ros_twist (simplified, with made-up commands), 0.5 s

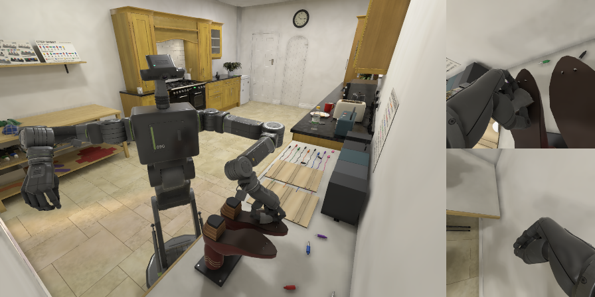R 296 -397 326, 0 0 -100, 100 1 0, 0, tips 15 41 124, 21 51 126, 4 50 125, -12 51 122, -27 53 110. L 520 258 232, 0 1 -100, -51 -86 -1, 25, tips 16 -19 107, 16 -75 107, 6 -44 71, -10 -40 63, -21 -39 57. Base. Camera 971 -71 778, -84 31 -44, 35 94 0

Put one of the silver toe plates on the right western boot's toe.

right_twist: {linear: {x: 0.000, y: -0.001, z: 0.000}, angular: {x: 0.00, y: 0.00, z: 0.00}}
right_gripper: {position: 0.000}
right_thumb: {thumb_x: 0.000, thumb_y: 0.000, thumb_z: 0.000}
right_index: {index_x: 0.000, index_y: 0.000, index_z: 0.000}
right_middle: {middle_x: 0.000, middle_y: 0.000, middle_z: 0.000}
right_ring: {ring_x: 0.000, ring_y: 0.000, ring_z: 0.000}
right_little: {little_x: 0.000, little_y: 0.000, little_z: 0.000}
left_twist: {linear: {x: 0.053, y: 0.034, z: 0.077}, angular: {x: 0.00, y: 0.01, z: -0.56}}
left_gripper: {position: 0.010}
left_thumb: {thumb_x: 0.000, thumb_y: 0.000, thumb_z: 0.000}
left_index: {index_x: 0.000, index_y: 0.003, index_z: 0.000}
left_middle: {middle_x: 0.000, middle_y: 0.000, middle_z: -0.008}
left_ring: {ring_x: 0.000, ring_y: -0.001, ring_z: -0.008}
left_little: {little_x: -0.001, little_y: -0.001, little_z: -0.006}
cmd_vel: {linear: {x: 0.000, y: 0.000}, angular: {z: 0.000}}
